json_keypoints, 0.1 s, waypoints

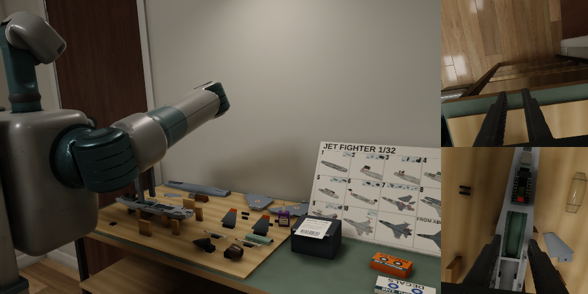R 497 134 891, 0 -3 -100, 100 1 0, 44. L 496 434 888, 0 0 -100, 100 0 0, 24. Base. Camera -350 -816 1315, 80 57 -20, 57 -82 -6
{"right": {"points": [496.2, 137.1, 1011.5, 464.5, 133.8, 891.4, 528.6, 134.3, 891.6]}, "left": {"points": [495.5, 434.3, 1008.0, 518.1, 433.7, 888.1, 473.7, 433.9, 887.9]}, "base": [0.0, 0.0, 0.000]}

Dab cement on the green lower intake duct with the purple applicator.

{"right": {"points": [514.6, 85.3, 1021.7, 486.2, 65.4, 902.4, 550.2, 67.7, 904.0]}, "left": {"points": [495.4, 433.5, 1008.3, 517.8, 433.7, 888.3, 473.4, 433.4, 888.3]}, "base": [-0.1, 0.1, 0.000]}
